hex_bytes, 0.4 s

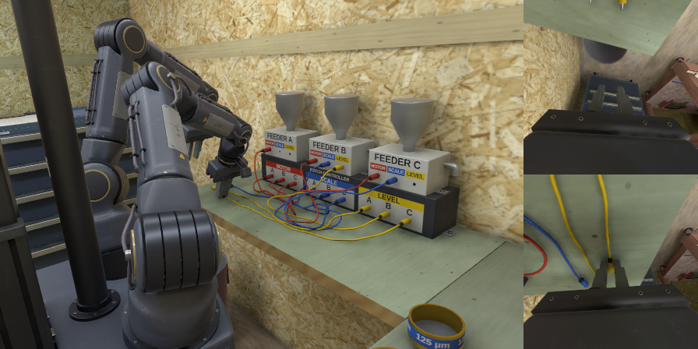R -140 384 1073, -27 90 33, -77 0 -64, 13. L -249 301 1226, -31 91 29, -68 0 -73, 22. Base. Camera 1180, -1 30 96, 100 5 0

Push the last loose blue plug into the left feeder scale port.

7C67FF7418067FD80DFFF8557DA7B2800800800B90800800800
